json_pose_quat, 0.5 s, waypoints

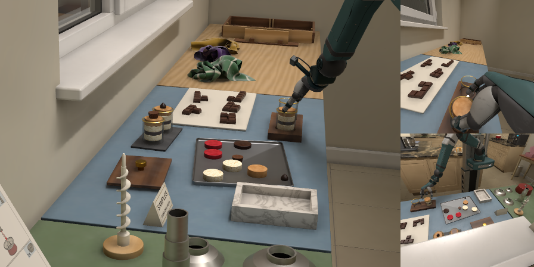R 268 -658 877, 51 -20 -83, -37 -93 0, 40, tips 15 9 124, 15 84 126, 6 43 72. Camera 643 1232 1439, -6 -94 -33, -100 5 4
{"arm": {"position": [0.268, -0.658, 0.877], "rotation": [0.054, 0.941, -0.179, 0.283], "gripper": 0.040, "thumb": [0.015, 0.009, 0.124], "index": [0.015, 0.084, 0.126], "middle": [0.006, 0.043, 0.072]}}

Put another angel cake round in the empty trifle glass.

{"arm": {"position": [0.295, -0.616, 0.909], "rotation": [0.041, 0.950, -0.146, 0.274], "index": [0.015, 0.085, 0.126], "middle": [0.006, 0.043, 0.074]}}
